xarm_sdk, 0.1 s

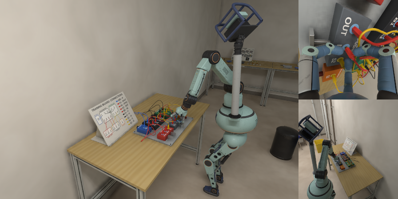R 336 362 887, 49 -6 -87, 86 -13 49, 23, tips 0 -20 133, 16 11 131, -16 9 131. Base. Camera -214 1653 1661, 49 -78 -39, -85 -53 0
arm.set_servo_cartesian([336.2, 362.4, 887.2, 150.8, -1.0, 81.7])
arm.set_gripper_position(135)
arm.move_thumb(0.0, -20.1, 133.2)
arm.move_index(15.9, 11.1, 131.2)
arm.move_middle(-15.7, 9.2, 131.4)
base.move(0.0, 0.0, 0.0)

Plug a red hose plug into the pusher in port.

arm.set_servo_cartesian([338.2, 361.8, 887.3, 161.1, -0.4, 81.6])
arm.set_gripper_position(161)
arm.move_thumb(0.0, -19.2, 132.2)
arm.move_index(19.3, 11.9, 132.4)
arm.move_middle(-18.6, 11.4, 132.4)
base.move(0.1, 0.0, 0.0)
